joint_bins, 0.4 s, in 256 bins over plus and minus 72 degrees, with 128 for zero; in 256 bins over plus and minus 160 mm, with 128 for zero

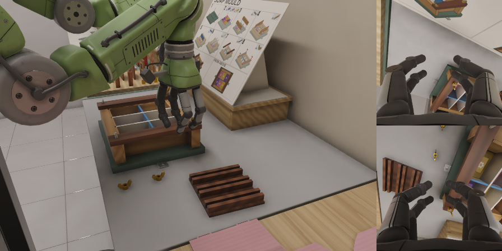R joints -21 -29 43 100 113 156 25, 344 -99 114, -2 -1 -100, -32 95 0, 26, tips 18 -21 146, 18 21 147, -18 21 146, -18 -21 147. L joints 8 -20 66 62 127 138 -129, 468 254 136, 0 0 -100, 37 -93 0, 54, tips 19 35 146, 18 -35 146, -18 -35 147, -18 35 146. Torso joints 790. Base. Camera 138 -651 407, 34 82 -45, 92 -38 -1

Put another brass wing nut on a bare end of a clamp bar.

135 128 97 149 152 99 160 54 128 128 128 128 128 128 128 128 128 128 128 128 128 128 128 128 128 128 128 111 128 128 128 128 128 128 128 128 128 128 128 128 128 128 128 128
